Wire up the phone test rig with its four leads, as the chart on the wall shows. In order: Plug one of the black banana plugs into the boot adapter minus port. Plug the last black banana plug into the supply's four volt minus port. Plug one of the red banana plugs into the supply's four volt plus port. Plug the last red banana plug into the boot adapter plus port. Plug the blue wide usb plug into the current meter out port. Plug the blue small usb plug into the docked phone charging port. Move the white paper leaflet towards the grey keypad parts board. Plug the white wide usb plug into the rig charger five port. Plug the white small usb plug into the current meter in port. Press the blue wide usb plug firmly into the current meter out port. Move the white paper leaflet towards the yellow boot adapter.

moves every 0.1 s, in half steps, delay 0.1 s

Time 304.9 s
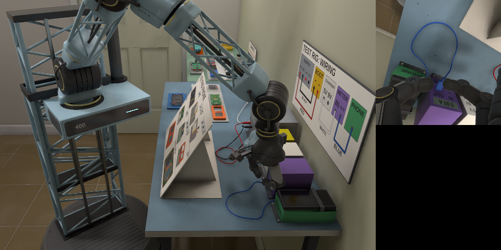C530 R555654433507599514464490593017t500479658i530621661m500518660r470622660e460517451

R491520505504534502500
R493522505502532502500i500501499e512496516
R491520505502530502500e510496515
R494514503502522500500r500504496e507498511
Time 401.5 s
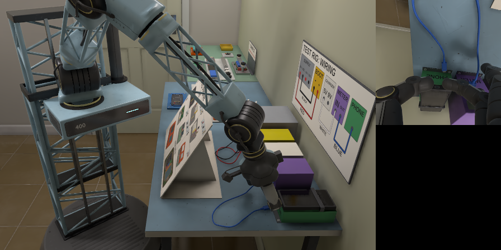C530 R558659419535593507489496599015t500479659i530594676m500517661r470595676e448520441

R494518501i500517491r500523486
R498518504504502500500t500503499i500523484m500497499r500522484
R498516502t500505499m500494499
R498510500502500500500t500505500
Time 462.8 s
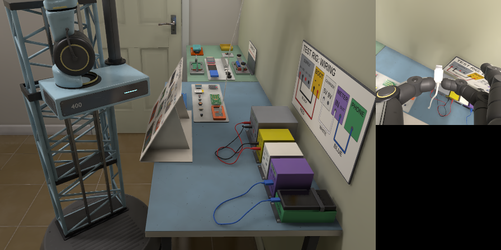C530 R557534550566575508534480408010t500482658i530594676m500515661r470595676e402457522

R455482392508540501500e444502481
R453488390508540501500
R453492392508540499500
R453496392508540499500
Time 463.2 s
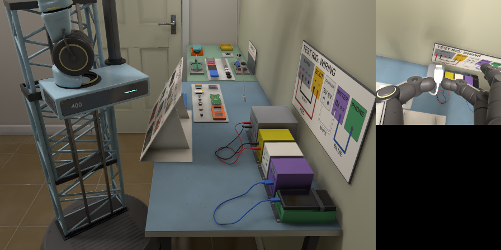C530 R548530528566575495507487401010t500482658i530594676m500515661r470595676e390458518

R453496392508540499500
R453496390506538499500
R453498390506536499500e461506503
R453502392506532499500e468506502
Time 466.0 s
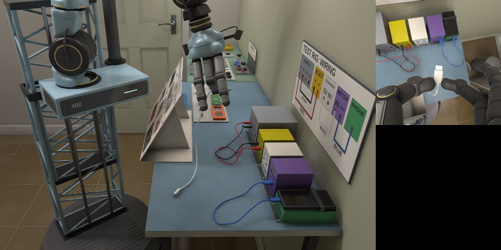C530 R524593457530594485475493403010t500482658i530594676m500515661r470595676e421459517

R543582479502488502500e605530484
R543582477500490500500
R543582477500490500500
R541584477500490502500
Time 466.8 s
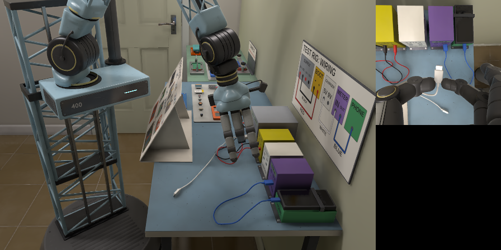C530 R540626449528596491490494401010t500483657i530594676m500515661r470595676e460473505

R536568482500490500500
R530556485500492500500
R524544487500494500500
R517534490500496500500
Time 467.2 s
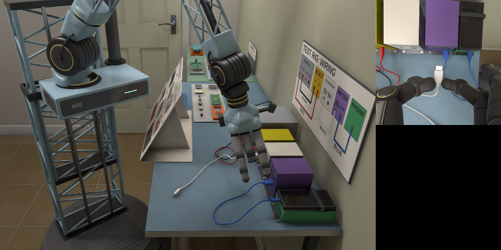C530 R548641445527596494498494400010t500483657i530594676m500516662r470595676e472482495

R513526494
R507514495
hold
hold
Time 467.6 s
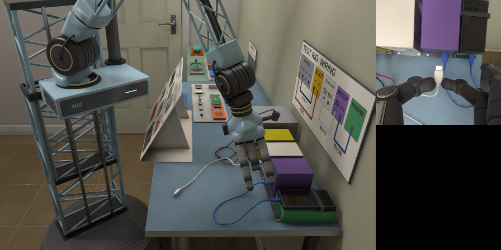C530 R550646444527596494499494400010t500483657i530594676m500516662r470595676e476487491

hold
R500498500500498500500
hold
hold
hold
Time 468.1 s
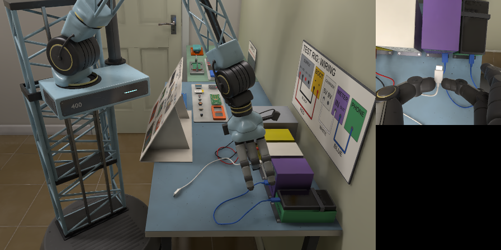C530 R550646444527596494500494400010t500483657i530594676m500516662r470595676e476487491

R504504500501500508500
R510506501502502518500
R520510502501502528500
R522510503500502534500
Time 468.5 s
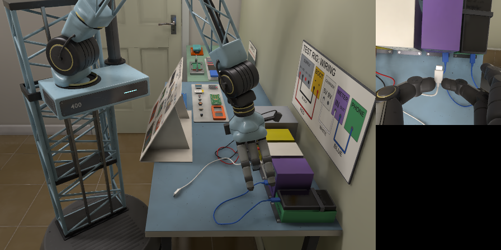C530 R551646444522597495500495400010t500483657i530594676m500516662r470595676e480489495

R522510501499502538500
R522510499499502538500
R522510501497502538500
R520510500497500538500
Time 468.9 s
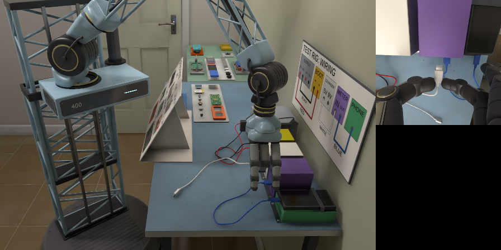C530 R554648444501600496500496400010t500483657i530594676m500516662r470595676e494500506

R520508500498500534500
R516508500499502528500
R512506499500502518500
R508502501501500510500
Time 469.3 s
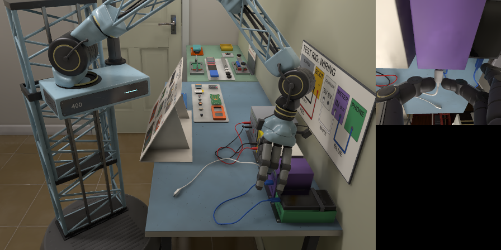C530 R558650444474597495500495400010t500483657i530594676m500516662r470595676e505514510

R504498498500500502500
R504496498500500496500
R504494500501498490500
R502494500499498488500
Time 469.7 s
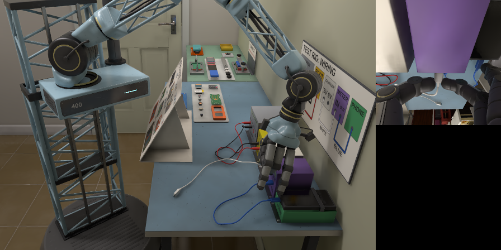C530 R559650444470595495500495400010t500483657i530594676m500516662r470595676e507516510

R500494500500500486500t500506496m500492496
R498496500500500484500t500503498m500494497r500499500
R498496500500498482500i500501500m500495497r500500499
R498498500500498482500i500502499r500502499
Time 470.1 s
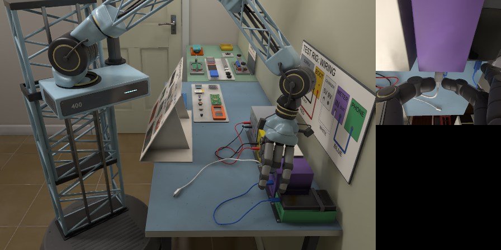C530 R560649444480598495500495400010t500483657i530594676m500516662r470595676e504511509

R498498500500500480500t500503498i500502499
R496500500500500480500i500502499r500503499
R496498500500500480500
R496498502500498480500
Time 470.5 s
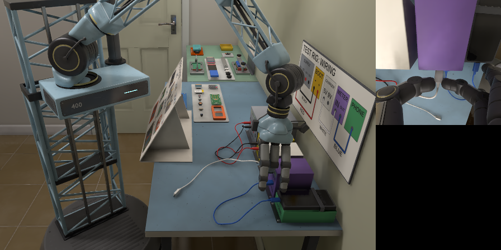C530 R560649444493600495500495400010t500483657i530596675m500516661r470597675e498504507

R498498500501498478500
R498500500500498480500
R498500498500500480500t500504498i500499500m500494497r500499500
R498500500500500484500i500498501m500495498r500498501
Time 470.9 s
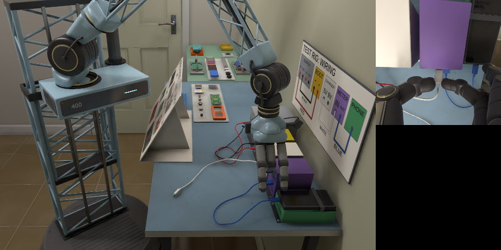C530 R559649444507600495500495400010t500483657i530597675m500515661r470597675e492498503

R496498500499500490500i500499501
R498498502500500496500t500503498i500499501
Rt500504498m500494497
Rm500493497
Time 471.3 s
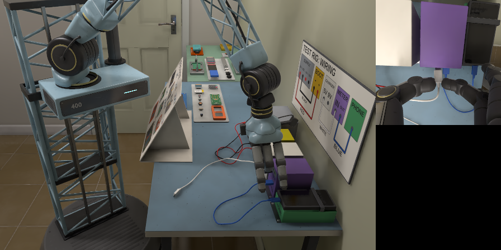C530 R559649445515599495500495400009t500483657i530596676m500516662r470595676e489495500

hold
hold
R498502500501500494500
R498502500499500488500
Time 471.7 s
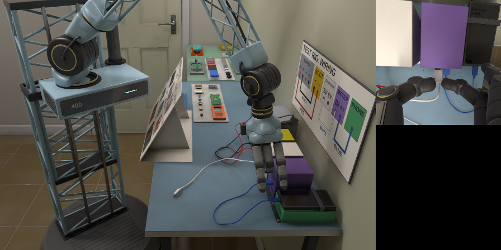C530 R559649445515599495500495400009t500483657i530595676m500516662r470595676e489495500

R496500498500500482500
R496500500500498482500m500492496r500499500
R496500500500498482500
R498500500500498482500m500491495
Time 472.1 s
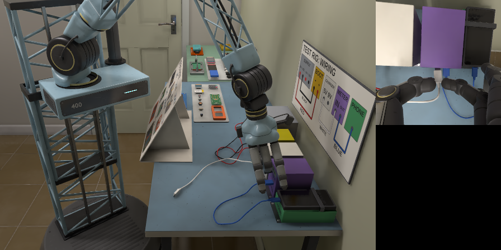C530 R559649444525597495500495400009t500483657i530595676m500516662r470595676e484492493

R498500500500500482500t500505498m500490495
R496500500502500482500m500489494
R498500500502500482500t500506497m500488493
R498500500502498482500t500507497m500487493e448502417
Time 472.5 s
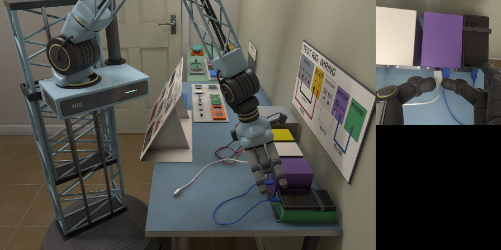C530 R559650445535594495500494400009t500483657i530595676m500516662r470594676e476490482

R498502500500498484500
R496504500499500488500
R498500498501500488500i500499500
R498500500502498486500
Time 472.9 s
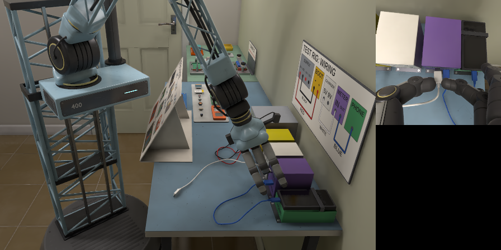C530 R559650445546589495500494400009t500483657i530595676m500516662r470594676e466491467

R498500498502498484500
R498496498501500488500e449528421
R500496500501500492500
hold
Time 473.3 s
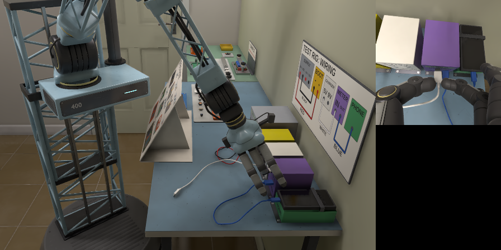C530 R558649444553585495500495400009t500483657i530594676m500515662r470594676e455496449

hold
hold
R500500500
hold
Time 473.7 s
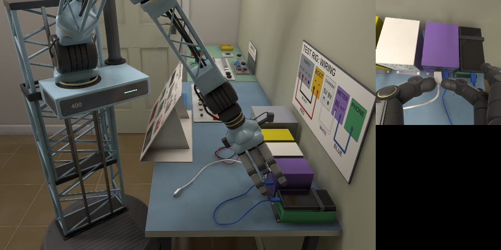C530 R559649444554584495500495400009t500483657i530594676m500515662r470594676e453497447

R494498499
R490494503
R490492503501500494500
R492490501502500486500e443530437
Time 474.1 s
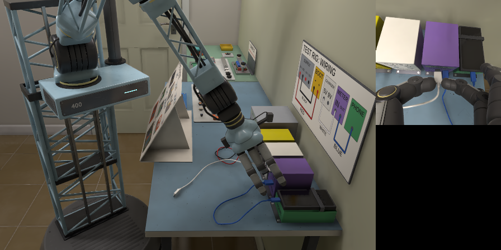C530 R558649445554584495500495400009t500483657i530594676m500515662r470594676e452497446

R493488495504500480500e424548414
R494484497505498476500e416556409
R496482500503498476500e413568405
R498484500503498474500e413580407
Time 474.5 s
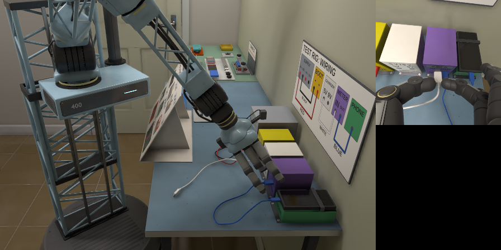C530 R557647444562579496499496400009t500483657i530594676m500515662r470594676e440504433

R508488499505498474500e426590414
R522492499505500476500e445596425
R538496499505500478500e468598436
R547502498502500480500
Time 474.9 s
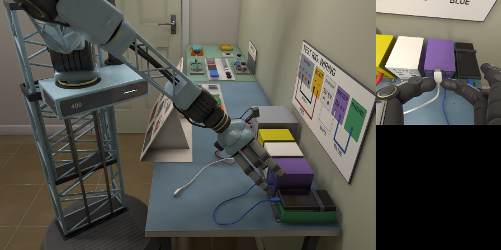C530 R559643444575566499500498400009t500483657i530594676m500515662r470594676e427519418

R536506498502500484500
R522508501501500490500
R508508501
R502508500
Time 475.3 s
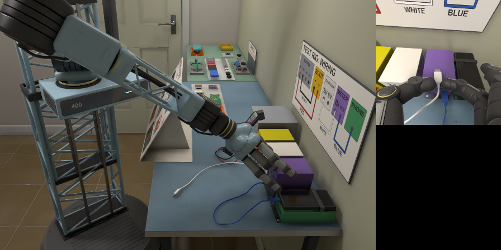C530 R566643444581559499500500400009t500483657i530594676m500515662r470594676e425533410

R500508500
R500508500
hold
hold
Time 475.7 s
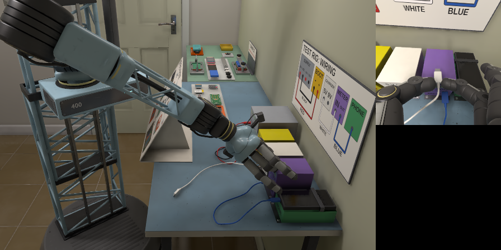C530 R566645444582558499499500400009t500483657i530594676m500515662r470594676e425536409

hold
R498502502t500506496m500489493
Rt500505497m500489494
R498504500m500490494
R498506500m500491495
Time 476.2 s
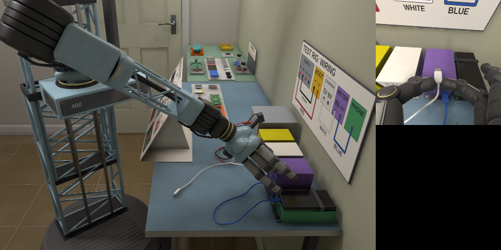C530 R566645444582558499499499400009t500483658i530594676m500515662r470594676e425536408

hold
Rt500505497m500492496
R500504500
hold
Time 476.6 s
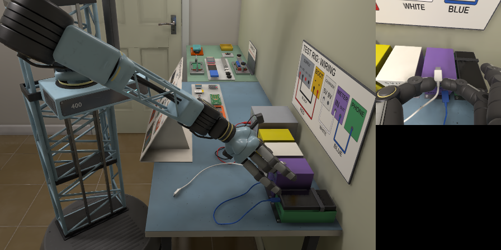C530 R566646444582558499499500400009t500483658i530594676m500515661r470594676e425537408

hold
R500502500
Rt500504497
hold
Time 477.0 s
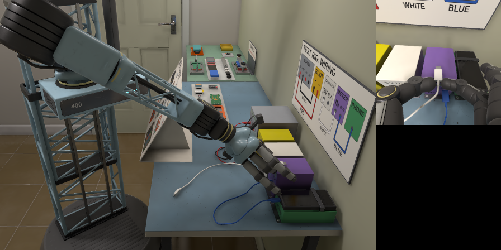C530 R566646444582558499499500400009t500483658i530594676m500515661r470594676e425537408

hold
Rm500493496
Rt500507496i500502499m500489494r500502499
R500500500t500509496m500486493
R496494500t500509495i500501500r500501500
R492484501
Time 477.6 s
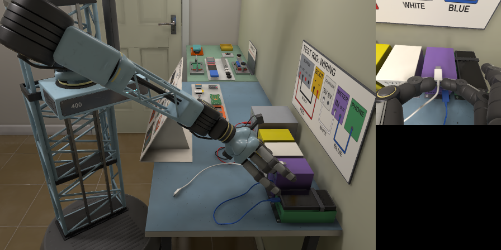C530 R566646444582558499499500400009t500483658i530595676m500515661r470595675e425537408

R477480505i500499501m500485492r500499501
R456488511500498500500
R441500519500496500500
R440506533
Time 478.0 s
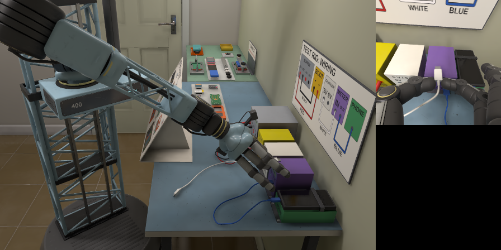C530 R560644446582558500500500400009t500483658i530595676m500515662r470595676e420534409

R457512553500496500500
R483518574500496500500
R502526583
R508530584502498500500
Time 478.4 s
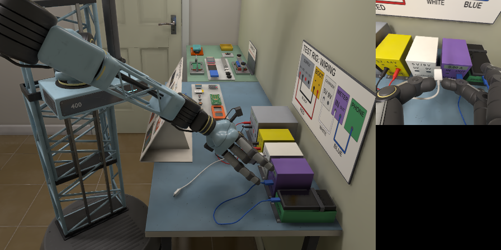C530 R553646457582558502503499400009t500483658i530595676m500515662r470595676e417536407

R508534569
R506540547500500498500
R507544525500502498500
R506544515502504500500
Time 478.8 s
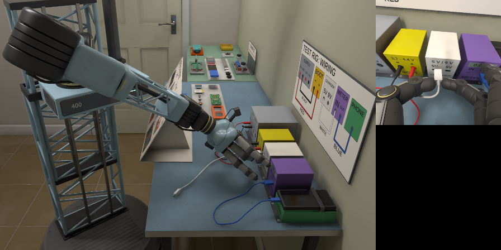C530 R555654470582557502503500400009t500483658i530595676m500515662r470595676e427545406

R505532509502504500500e519546494
R505520505500504500500e513534495
R504508500e506518499
R502502500500502500500e508506503
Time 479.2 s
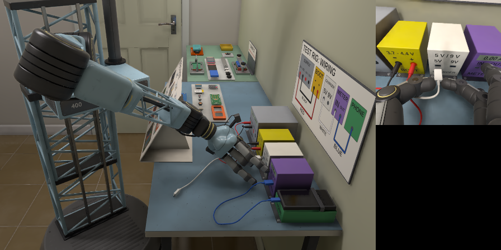C530 R556660471582557500500501400009t500483658i530595676m500515662r470595676e431554404

hold
hold
hold
R500500500500502500500
R502502500
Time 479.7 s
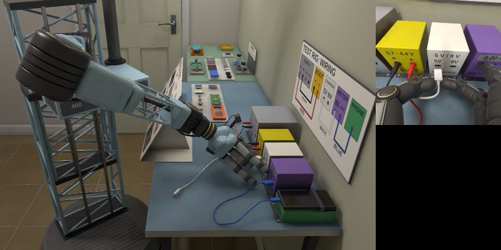C530 R556660471582557500499501400009t500483658i530595676m500515662r470595676e432555404

R502502500500504500500
hold
hold
hold
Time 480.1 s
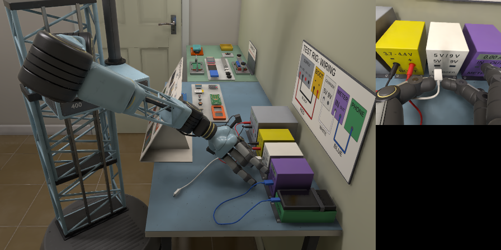C530 R556660471582557498497501400009t500483658i530595676m500515662r470595676e433555404

hold
hold
R502500500
R502500502
R502500502
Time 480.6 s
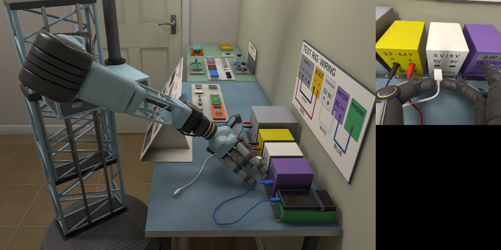C530 R557660471582557498497501400009t500483658i530595676m500515662r470595676e433555404

R502498502
hold
R502500500
hold
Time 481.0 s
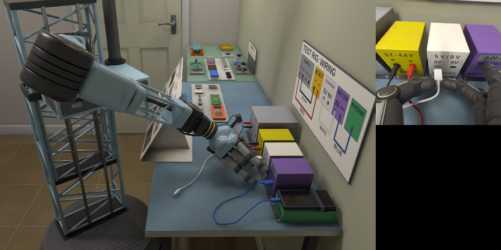C530 R557660471582557498497501400009t500483658i530595676m500515662r470595676e433555405

R502500500
R504500500
hold
hold
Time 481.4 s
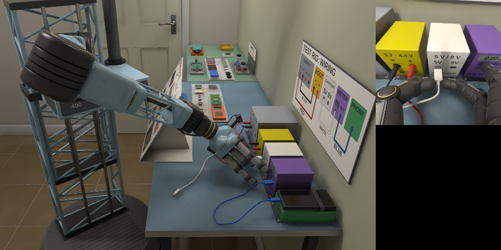C530 R557660471582557498497501400009t500483657i530595676m500515662r470595676e434555405

R504500500
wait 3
R504500500
R506500501
R508500501
hold
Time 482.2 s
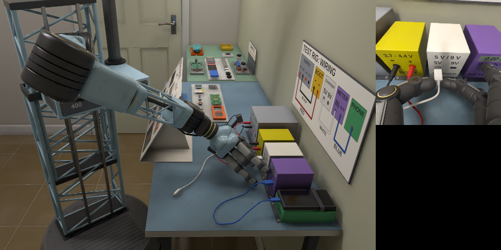C530 R557660471582557498497501400009t500483657i530595676m500516662r470595676e434555405

R510502501
hold
R512502501
hold
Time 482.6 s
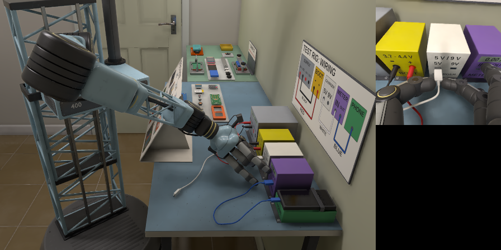C530 R558660471582557498497501400009t500483657i530595676m500516662r470595676e435555405

R512502501
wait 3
Rt500511494m500479488
R512502501t500512493m500478487
R514502502500500498500
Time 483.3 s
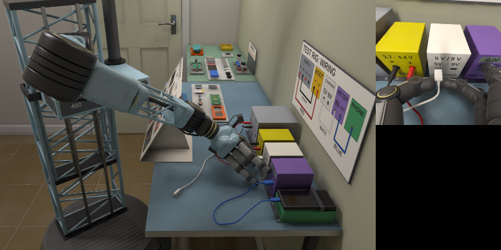C530 R558660472582557498497501400009t500483657i530595676m500516661r470595676e435555405

hold
R514502502498502498500
R514502502498500498500
R514502502500500498500
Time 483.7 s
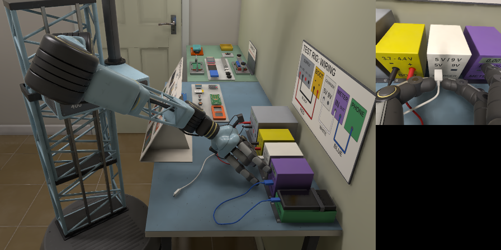C530 R559660472583556496495500400009t500483657i530596676m500516661r470595676e436557405

R512500499500498496500
R514502500
R514502500498498498500
R516502500m500477486
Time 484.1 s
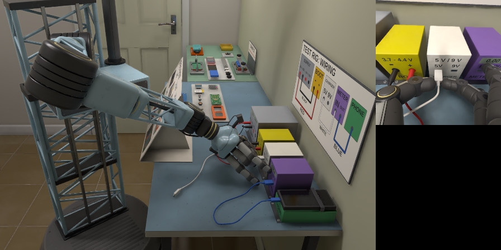C530 R559660472584554496495501400009t500483657i530596676m500516661r470595676e435560404

hold
R516502500
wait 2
R512502499
R508502499
R506500499
R502500500
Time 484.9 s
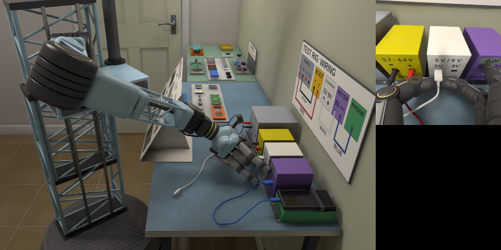C530 R559660472584554496494501400009t500483657i530596676m500516661r470595676e435560404

R500500500
R498500500
hold
hold
hold
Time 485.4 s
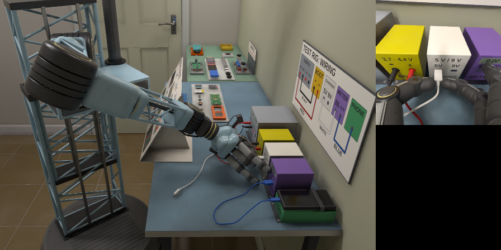C530 R559660472584554496495500400009t500483658i530596676m500515661r470595676e435560404

Rt500510495m500483490
Rt500503498i500499500m500494497
Rt500499500i500501500m500501500
R498500500500500500500i500501500
Rt500499500i500500501
Rt500498500i500499500m500502500
Rt500496500i500512493m500504499r500514493
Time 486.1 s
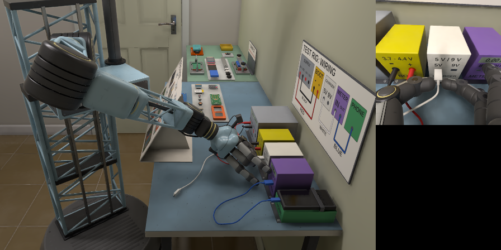C530 R559660472584554496495500400010t500482658i530597676m500516661r470595676e434560404

Rt500497500i500518489m500503499r500517491
Rr500517490
Ri500515490r500513491
Ri500511491r500512491
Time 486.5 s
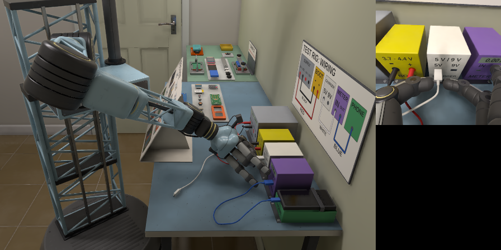C530 R559660472584554496495500400016t500479658i530611667m500519660r470610669e434560404

Ri500509493r500510492
Ri500505496r500507494
R502498500i500503497
Ri500503497
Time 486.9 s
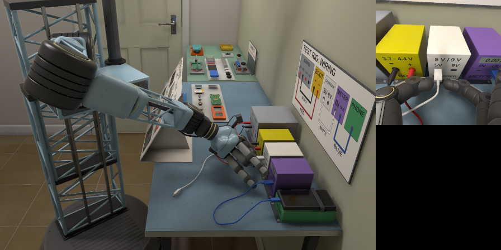C530 R559660472584554496495500400017t500479658i530621660m500519660r470622659e434560404

R500496500500500502500i500502498r500502499
R500492500500498504500
R498482500499496508500
R498474500499496512500
